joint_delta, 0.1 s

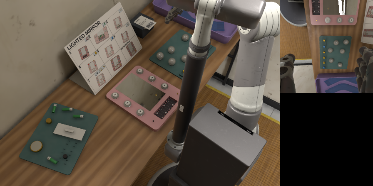R joints -36 17 25 89 -34 89 -55, 365 441 358, 0 0 -100, 0 100 0, 152, tips 0 -92 176, 30 90 178, 0 90 178, -30 90 178. Torso joints 734. Base. Camera -546 -77 1270, 44 39 -81, 66 -75 0

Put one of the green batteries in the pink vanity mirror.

R501502500498500501499500 B488500498
